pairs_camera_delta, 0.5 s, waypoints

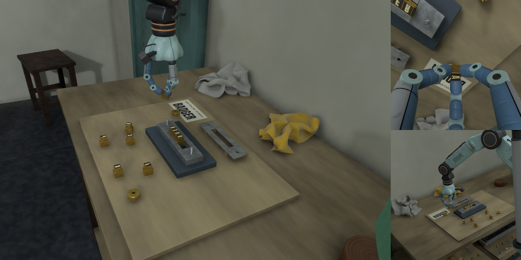R -82 -109 804, -4 84 54, -57 -47 68, 12, tips 0 -15 146, 12 7 146, -12 7 145. Base. Camera 449, 5 -84 -53

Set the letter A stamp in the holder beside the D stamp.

position x=+24 y=+38 z=-59 rotation rx=-2.3 ry=+47.5 rz=+30.8 grip=-12 thumb thumb_x=+0 thumb_y=+9 thumb_z=-4 index index_x=-11 index_y=-7 index_z=-6 middle middle_x=+9 middle_y=-5 middle_z=-5 | base forward=+0 left=+0 turn_left=+0.0
